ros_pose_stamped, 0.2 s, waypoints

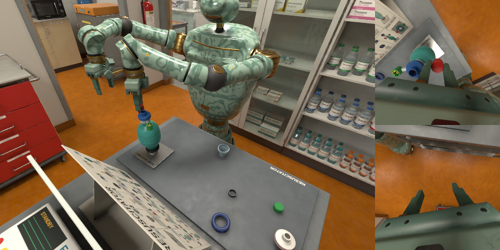R 557 -282 238, 0 0 -100, 95 33 0, 70. L 554 -49 241, 0 0 -100, -77 -64 0, 30. Base. Camera 925 489 625, -62 -49 -61, -63 77 2
right_pose: {position: {x: 0.5574, y: -0.2821, z: 0.2375}, orientation: {x: -0.581, y: -0.814, z: -0.002, w: 0.001}}
right_gripper: {position: 0.0702}
left_pose: {position: {x: 0.5543, y: -0.0490, z: 0.2406}, orientation: {x: -0.906, y: 0.424, z: -0.002, w: 0.000}}
left_gripper: {position: 0.0295}
base: {forward: 0.0000, left: 0.0000, turn_left: 0.000}

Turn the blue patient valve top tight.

right_pose: {position: {x: 0.5577, y: -0.2820, z: 0.2375}, orientation: {x: -0.581, y: -0.814, z: -0.002, w: 0.001}}
left_pose: {position: {x: 0.5549, y: -0.0483, z: 0.2380}, orientation: {x: -0.861, y: 0.508, z: -0.005, w: 0.005}}
left_gripper: {position: 0.0263}
base: {forward: 0.0000, left: 0.0001, turn_left: 0.000}
